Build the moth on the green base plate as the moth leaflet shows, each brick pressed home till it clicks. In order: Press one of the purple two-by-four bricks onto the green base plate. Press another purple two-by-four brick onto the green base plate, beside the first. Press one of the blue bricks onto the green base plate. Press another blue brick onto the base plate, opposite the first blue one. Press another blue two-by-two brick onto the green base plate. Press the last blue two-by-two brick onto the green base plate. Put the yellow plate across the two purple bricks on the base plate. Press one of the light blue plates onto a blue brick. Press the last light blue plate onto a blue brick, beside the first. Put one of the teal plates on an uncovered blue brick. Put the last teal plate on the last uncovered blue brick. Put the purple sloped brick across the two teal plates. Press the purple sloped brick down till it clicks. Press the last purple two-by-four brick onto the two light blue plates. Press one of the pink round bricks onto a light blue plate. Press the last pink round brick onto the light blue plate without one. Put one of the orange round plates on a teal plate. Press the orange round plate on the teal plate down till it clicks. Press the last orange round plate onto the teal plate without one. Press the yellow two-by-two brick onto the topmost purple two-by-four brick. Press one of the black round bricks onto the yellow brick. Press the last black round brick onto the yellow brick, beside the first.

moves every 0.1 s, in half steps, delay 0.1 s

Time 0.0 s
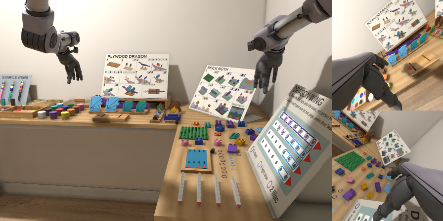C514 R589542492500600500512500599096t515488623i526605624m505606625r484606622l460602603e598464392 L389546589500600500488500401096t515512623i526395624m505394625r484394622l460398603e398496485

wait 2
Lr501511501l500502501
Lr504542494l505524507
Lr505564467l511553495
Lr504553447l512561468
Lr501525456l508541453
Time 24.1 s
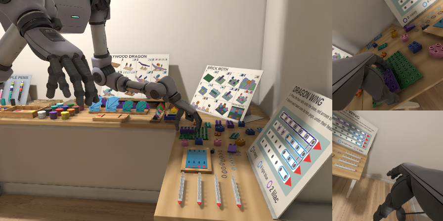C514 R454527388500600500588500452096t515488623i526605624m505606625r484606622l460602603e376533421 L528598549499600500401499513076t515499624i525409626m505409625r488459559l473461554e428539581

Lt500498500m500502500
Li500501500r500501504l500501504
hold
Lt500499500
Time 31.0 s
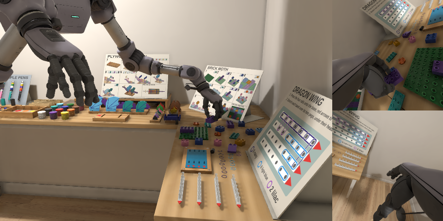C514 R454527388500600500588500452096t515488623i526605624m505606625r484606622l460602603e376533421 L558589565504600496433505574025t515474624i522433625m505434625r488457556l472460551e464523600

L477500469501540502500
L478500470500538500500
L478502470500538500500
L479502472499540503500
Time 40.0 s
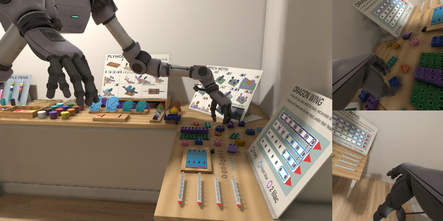C514 R454527388500600500588500452096t515488623i526605624m505606625r484606622l460602603e376533421 L566591557500600500431500573041t515482625i523425626m505425625r489460566l473462559e473525585

L502532504
L501538502
L501536502
L500522500
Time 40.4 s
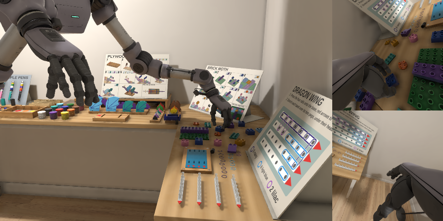C514 R454527388500600500588500452096t515488623i526605624m505606625r484606622l460602603e376533421 L566598558499600500432500573041t515482625i523425626m505425625r489460566l473462559e475525582

hold
hold
hold
Lt500495500i500505500m500504500
Lt500494500i499507500m500505500
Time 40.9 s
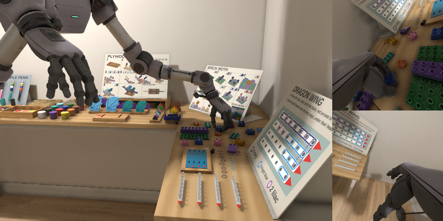C514 R454527388500600500588500452096t515488623i526605624m505606625r484606622l460602603e376533421 L566599557500600500432500573040t515481625i523426626m505426625r489460566l473462559e475526581

Lt500494500i499507500m500505500
Lt500495500i499507500m500505500
Lt500495500i499507500m500505500
Lt500500499i500502499m500505500
Lt501491498i499507498m500503499
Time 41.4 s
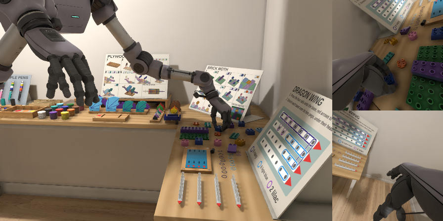C514 R454527388500600500588500452096t515488623i526605624m505606625r484606622l460602603e376533421 L566599557500600500432500573029t515476625i522434627m505432626r489460566l473462559e475526581

Lt502475492i499513495m500509496r500500498l500500498
Lt504461485i498520493m500515493r500500497
Lt505458482i498522492m500518492l500500497
Lr500500497
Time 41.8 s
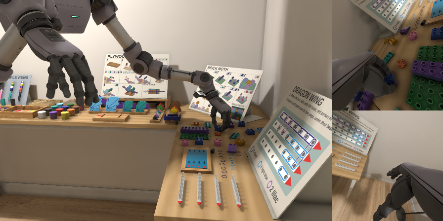C514 R454527388500600500588500452096t515488623i526605624m505606625r484606622l460602603e376533421 L566599557500600500432500573026t514475624i522435626m505433625r489460564l473462558e475526581

Li498522492m500518492r500500497l500500498
Ll500500498
Lr500500497l500500498
hold
L498490501500498500500r500499497l500499498
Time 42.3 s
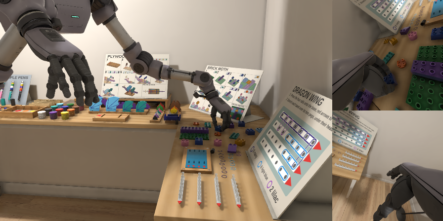C514 R454527388500600500588500452096t515488623i526605624m505606625r484606622l460602603e376533421 L566599557500600500432500573025t514474624i522434626m505433625r489460560l473462555e475526581

L494472501500496500500
L479464503500488500500
L456468505500476500500r500499499l500499498
L434480505500464500500
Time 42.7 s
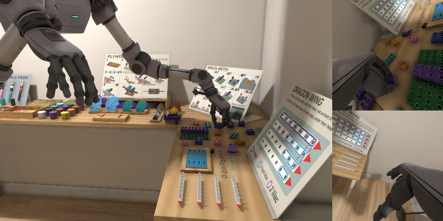C514 R454527388500600500588500452096t515488623i526605624m505606625r484606622l460602603e376533421 L564593558500600500427500569025t514474624i522434626m505433625r488459557l473461553e467528588

L423490504499460498500
L419494501499460498500t507460483r500499499l500499499
L418498504497460499500
L419500506498460501500
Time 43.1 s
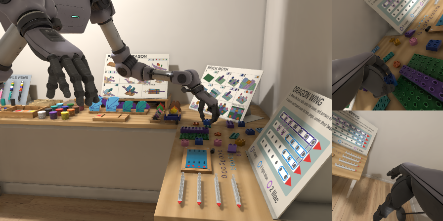C514 R454527388500600500588500452096t515488623i526605624m505606625r484606622l460602603e375533421 L548591559501600500411500546025t514474624i522434626m505433625r488458556l472460551e448531596

L420502503500458500500
L425502503500460500500
L425508503500462500500
L441516505500470500500
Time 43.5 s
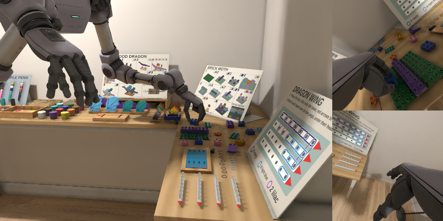C514 R454527388500600500588500452096t515488623i526605624m505606625r484606622l460602603e376533421 L532591560501600500402501519025t515474624i522434626m505433625r488457556l472460551e431533596

L463526501500480500500
L482524499500490500500
L494514501
hold
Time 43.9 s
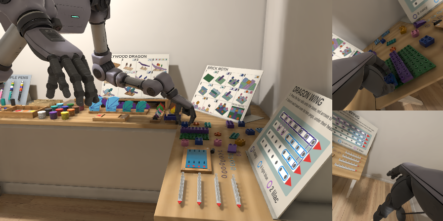C514 R454527388500600500588500452096t515488623i526605624m505606625r484606622l460602603e376533421 L525595560501600500400501506025t515474624i522434626m505433625r488457556l472460551e425535593

hold
hold
L502502504500502500500
L502504505499504503500
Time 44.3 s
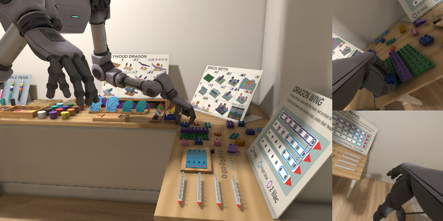C514 R454527388500600500588500452096t515488623i526605624m505606625r484606622l460602603e376533421 L525595560501600500400501506025t515474624i522434626m505433625r488457556l472460551e425535593

L502506505499504503500
L503504501
L499504498
L499504498
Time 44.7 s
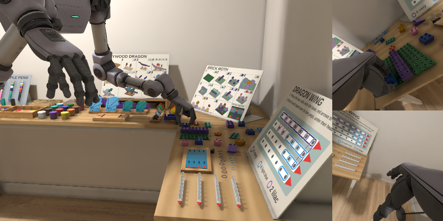C514 R454527388500600500588500452096t515488623i526605624m505606625r484606622l460602603e376533421 L525596561500600499400500509025t515474624i522434626m505433625r488457556l472460551e426534594

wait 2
L500502500
L499498498
hold
L497498497502500499500
L497500499
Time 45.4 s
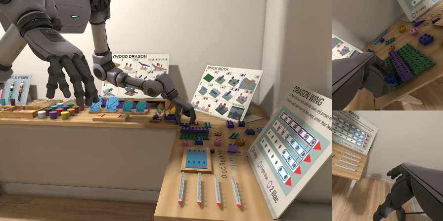C514 R454527388500600500588500452096t515488623i526605624m505606625r484606622l460602603e376533421 L525596561500600500400500509025t515474624i522434626m505433625r488457556l472460551e426534593

L499502498
L500504500
L500504500
hold
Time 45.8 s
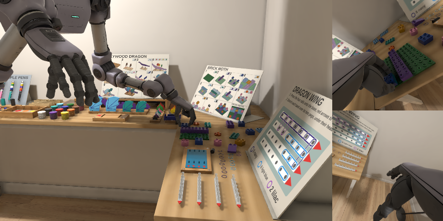C514 R454527388500600500588500452096t515488623i526605624m505606625r484606622l460602603e376533421 L525597561500600500400500509025t515474624i522434626m505433625r488457556l472460551e426534593

hold
L498506501
L498510501
L498514501
L496516502
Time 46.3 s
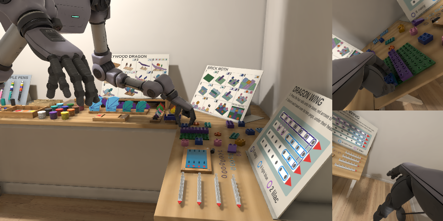C514 R454527388500600500588500452096t515488623i526605624m505606625r484606622l460602603e376533421 L525597561501600500400501509025t515474624i522434626m505434625r488457556l472460551e426535593

L496518502
L496518500500500500500
hold
L494518501t505460482
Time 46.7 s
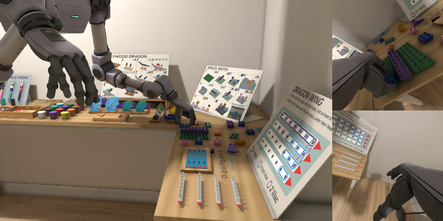C514 R454528388500600500588500452096t515488623i526605624m505606625r484606622l460602603e376533421 L525598561501600500400501509025t515474624i522435626m505434625r488457556l472460551e426535592

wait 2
L498510501t502479494i499512497m500509497
L500502500t501500500i500501500m500501500
L500500500t500501500i500499500m500499500
hold
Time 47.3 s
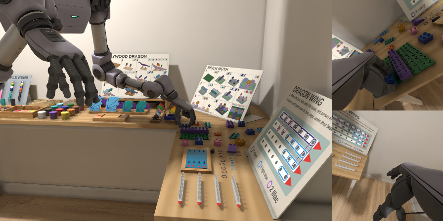C514 R454527388500600500588500452096t515488623i526605624m505606625r484606622l460602603e376533421 L525597561501600500400501509029t515477624i522433626m505433625r488457556l472460551e426535592

Lt500499500i500499500m500499500
Lt500500499i500499500m500499500
Lt500504500i500495500m500495500
Lt500507500i501491499m500491500r500502505l500501504
Lt500506500i501493499m500493500r500501505l501503505
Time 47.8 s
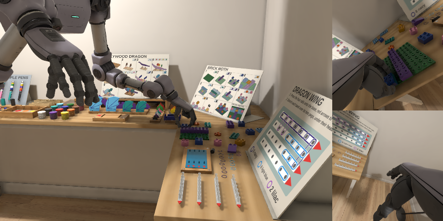C514 R454527388500600500588500452096t515488623i526605624m505606625r484606622l460602603e376533421 L525598561501600500400501509037t515480624i523428626m505427625r488458557l472460551e426535592

Lt500502500i500497500m500497500r500501505l501502506
L500496500m500501500r500501506l500501505
L500480496t500498500
L505464487r500501504l500500502
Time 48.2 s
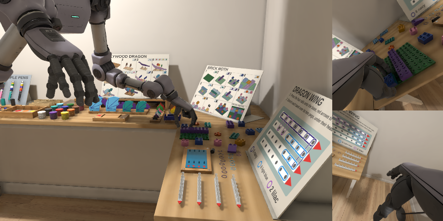C514 R454527388500600500588500452096t515488623i526605624m505606625r484606622l460602603e376533421 L525596560501600500400501509042t515482624i523425626m505425625r489460564l473462558e426535593

L513460457500502500500l500500501
L522466427
L527474400498502501500
L529482395501502502500
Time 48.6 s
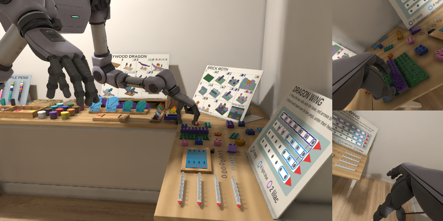C514 R454527388500600500588500452096t515488623i526605624m505606625r484606622l460602603e376533421 L529589547501600499400501510041t515481624i523425626m505425625r489460566l473462559e429539580

L530488392501504502500
L528492393
L526496398500504500500
L524502408
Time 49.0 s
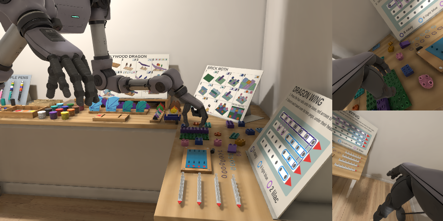C514 R454527388500600499588500452096t515488623i526605624m505606625r484606622l460602603e376533421 L534587526500600500401500512041t515481624i523425626m505425625r489460566l473462559e434542556

L518514437500502500500
L509524465
L503520488
hold
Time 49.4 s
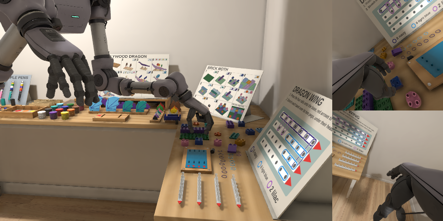C514 R454527388500600500588500452096t515488623i526605624m505606625r484606622l460602603e376533421 L537591516499600500401499513041t515481624i523425626m505425625r489460566l473462559e437541548

hold
hold
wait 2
L498518501
L496534502499502498500
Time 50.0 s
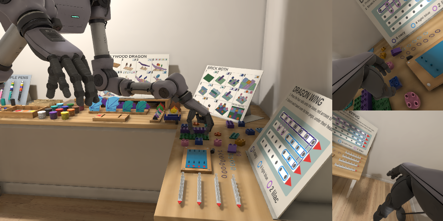C514 R454527388500600500588500452096t515488623i526605624m505606625r484606622l460602603e376533421 L537591516500600500401500513041t515481624i523425626m505425625r489460566l473462559e437541548

L496542502
L498536501
L500522500
L500508500
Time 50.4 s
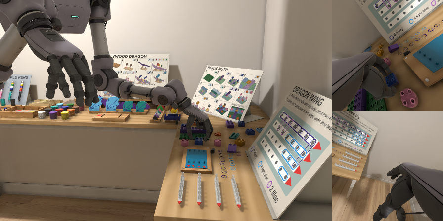C514 R454527388500600500588500452096t515488623i526605624m505606625r484606622l460602603e376533421 L537599517500600500401500514041t515481624i523425626m505425625r489460566l473462559e437541548

hold
hold
Lt500499500i500503499m500501500
Lt500496500i499506499m500505500
hold
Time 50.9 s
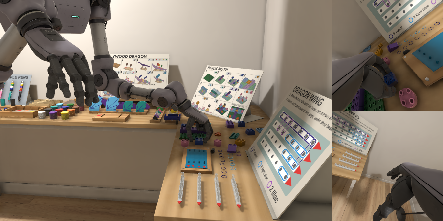C514 R454527388500600500588500452096t515488623i526605624m505606625r484606622l460602603e376533421 L537599517500600500401500514038t515480624i523428625m505427625r489460566l473462559e437541549

Lt500496500i500504500m500505500
Lt500496500i500503500m500505500
Lt500496500i500503500m500505500
Lt500501500i500503500m500505500
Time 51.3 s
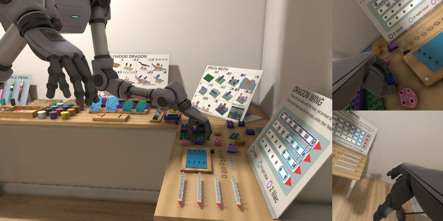C514 R454527388500600500588500452096t515488623i526605624m505606625r484606622l460602603e376533421 L537599517500600500401500514030t515477624i522432625m505432625r489460566l473462559e437541549

Lt500499500i500499501m500501500
Lt501484496i500505499m500506497r500500499l500500499
Lt503467489i499513496m500512494r500500497l500500497
Lt504460483i498519493m500518491
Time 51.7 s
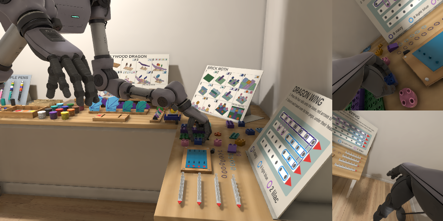C514 R454527388500600500588500452096t515488623i526605624m505606625r484606622l460602603e376533421 L537599517500600500401500514027t515474624i522433625m505433625r489460565l473462558e437541549

Lm500519492r500500497
Lt505462484i498520493m500520492r500500497l500500498
Lm500520491l500500498
Lr500500497l500500498
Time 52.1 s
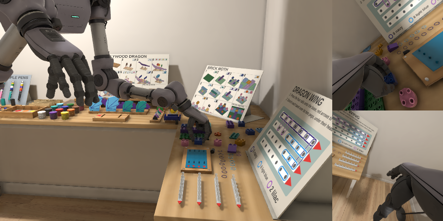C514 R454527388500600500588500452096t515488623i526605624m505606625r484606622l460602603e376533421 L537599517500600500401500514025t514474624i522433625m505433625r489460561l473462555e437541549

L500496500r500499497l500499498
L497480503
L491462513500498500500r500499498l500499498
L472460539
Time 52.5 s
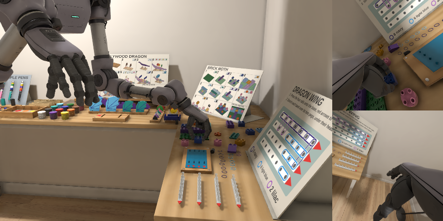C514 R454527388500600500588500452096t515488623i526605624m505606625r484606622l460602603e376533421 L536595518500600499401501513025t514474624i522434625m505433625r488459558l473461553e435541549

L453470567500496500500r500499498l500499498
L439490584499496498500
L440502582
L457518556498498501500
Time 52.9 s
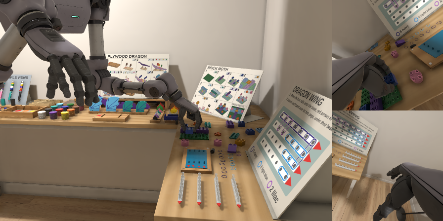C514 R454527388500600500588500452096t515488623i526605624m505606625r484606622l460602603e375533421 L525592533502600499401502511025t514474624i522434625m505433625r488458556l472460551e424542564

L479528531
L494524511
hold
hold
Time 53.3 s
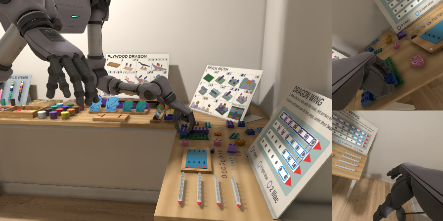C514 R454527388500600500588500452096t515488623i526605624m505606625r484606622l460602603e376533421 L522596537501600498401501510025t514474624i522434625m505433625r488458556l472460551e421541568

hold
L500502500
L501504502502500499500
L501504502
L501504502
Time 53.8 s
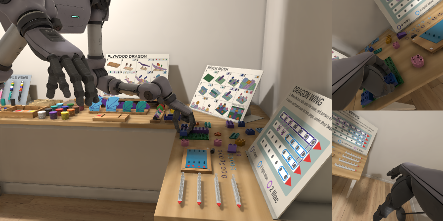C514 R454527388500600500588500452096t515488623i526605624m505606625r484606622l460602603e376533421 L522596537501600499401501510025t514474624i522434625m505433625r488458556l472460551e422541568

L500504500
L500504500
L500504500
hold
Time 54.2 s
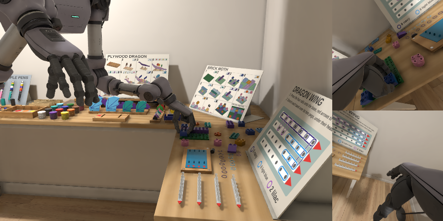C514 R454527388500600500588500452096t515488623i526605624m505606625r484606622l460602603e376533421 L522597537501600499401501510025t514474624i522434625m505433625r488458556l472460551e422541568

hold
L498506501t506462483r500499500l500499500
L498510501
L498514501
L496516500
L496516500
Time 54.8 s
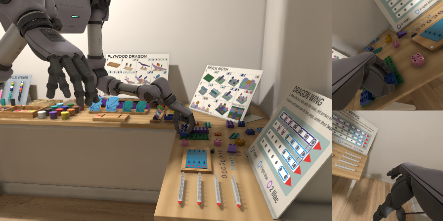C514 R454527388500600500588500452096t515488623i526605624m505606625r484606622l460602603e376533421 L523598537502600499401502511025t515474624i522434625m505434625r488457556l472459551e421541568

L496518500
hold
hold
L498508501t503470489i499514495m500514494
L498502501t501489498i500505499m500505499
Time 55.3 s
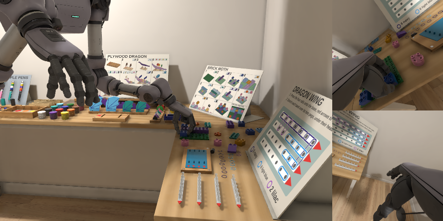C514 R454528388500600500588500452096t515488623i526605624m505606625r484606622l460602603e376533421 L523598537502600499401502511025t515474624i522434625m505434624r488457556l472459551e421541568

L500500500t500501500i500499500m500501500
Lm500500499
Lm500500499
Lt500500499i500499500m500499500
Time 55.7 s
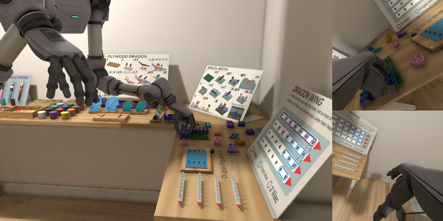C514 R454527388500600500588500452096t515488623i526605624m505606625r484606622l460602603e376533421 L523598537501600499401501510029t515477624i522432625m505432624r488457556l472459551e422541568

Lt500502500i500497500m500497500
Lt500507500i501493500m500493500r500501503l500501502
Li501493500m500492500r500502506l501502505
Lt500504500i500496500m500496500r500503507l501502506
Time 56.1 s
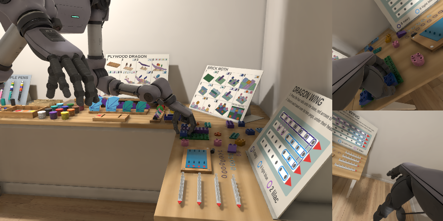C514 R454527388500600500588500452096t515488623i526605624m505606625r484606622l460602603e376533421 L523598537501600499401501510038t514480624i523428625m505428625r488458557l472460552e422541568

L500498500t501500500r500502506l500502505
L500486500r500501504l500501504
L500472500
L500458500
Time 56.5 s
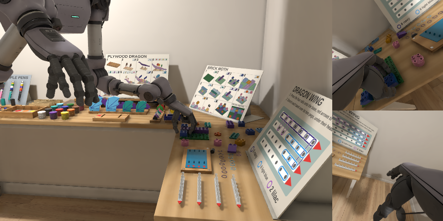C514 R454527388500600500588500452096t515488623i526605624m505606625r484606622l460602603e376533421 L523595537501600499401502510042t515482624i523425625m505425625r489460565l473462559e421541568

L500456500r500500501
L500470500
L500488500
hold
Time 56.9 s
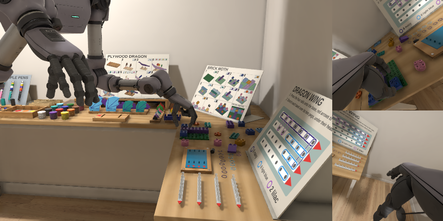C514 R454527388500600500588500452096t515488623i526605624m505606625r484606622l460602603e376533421 L522589537501600499401502510042t515482624i523425625m505425625r489460566l473462559e421541568

hold
B504502500
B515507500
B530513500
B542519500
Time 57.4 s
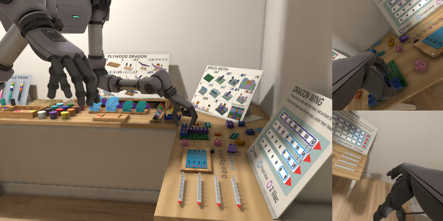C514 R457528387500600500588500452096t515488623i526605624m505606625r484606622l460602603e382533421 L525589537501600499401501510042t515482624i523425625m505425625r489460566l473462559e427541568

B548521500
B545520501
B536516501
B521510500
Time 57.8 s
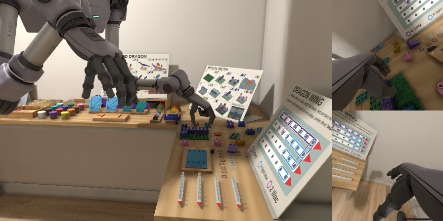C514 R479527386500600500588499452096t515488623i526605624m505606625r484606622l460602603e402533419 L547589535502600499401502510042t515482624i523425625m505425625r489460566l473462559e447541566

hold
hold
hold
hold
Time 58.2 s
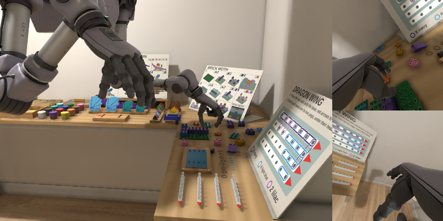C514 R482527386500600500588500452096t515488623i526605624m505606625r484606622l460602603e403533419 L550589535501600499401501510042t515482624i523425625m505425625r489460566l473462559e449541566

hold
hold
L520498504
L544498509500498500500
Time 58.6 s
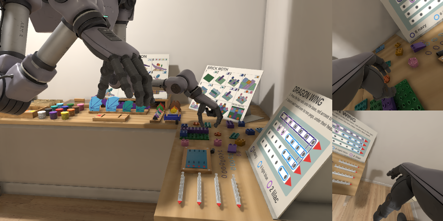C514 R482527386500600500588500452096t515488623i526605624m505606625r484606622l460602603e403533419 L550589535501600499401501510042t515482624i523425625m505425625r489460566l473462559e450541567

L571494516500492500500
L586494520501488502500
L599494521501486502500
L607492522500484500500
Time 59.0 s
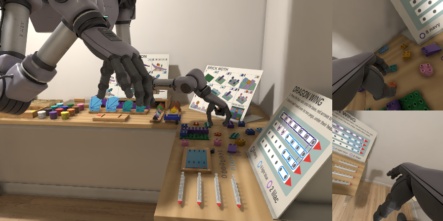C514 R482527386500600500588500452096t515488623i526605624m505606625r484606622l460602603e403533419 L565588538500600499400500505042t515482624i523425625m505425625r489460566l473462559e467541568

L609492523500482500500
L607494524503482501500
L599498521503484501500
L587504518502488499500
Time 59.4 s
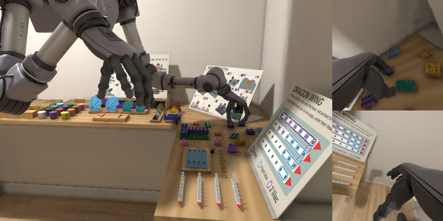C514 R482527386500600500588500452096t515488623i526605624m505606625r484606622l460602603e403533419 L587587543499600500400499492042t515482624i523425625m505425625r489460566l473462559e487536564

L560516512502492499500
L532526508500494500500
L510522502
hold
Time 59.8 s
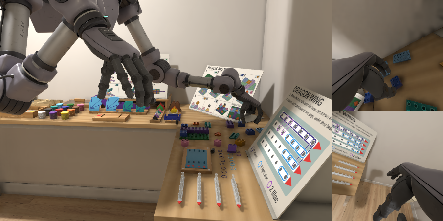C514 R482527386500600500588500452096t515488623i526605624m505606625r484606622l460602603e403533419 L598590545499600500401499487042t515482624i523425625m505425625r489460566l473462559e496533560

hold
hold
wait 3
L497500499
hold
